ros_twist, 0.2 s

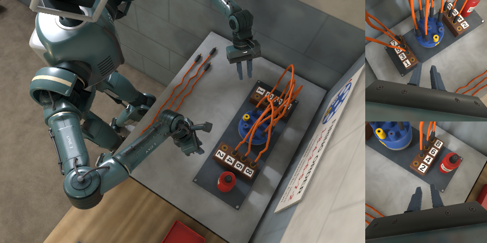R 487 -219 141, 47 5 -88, 39 -91 15, 22. L 597 78 192, 30 -35 -89, -91 -40 -15, 22. Base. Camera 481 -600 1139, -6 42 -90, 98 21 3

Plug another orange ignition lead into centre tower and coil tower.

right_twist: {linear: {x: -0.122, y: -0.087, z: -0.030}, angular: {x: -0.87, y: 0.61, z: 0.70}}
right_gripper: {position: 0.022}
left_twist: {linear: {x: -0.037, y: 0.071, z: -0.050}, angular: {x: 1.10, y: -0.11, z: -0.67}}
left_gripper: {position: 0.022}
cmd_vel: {linear: {x: 0.000, y: 0.000}, angular: {z: 0.00}}
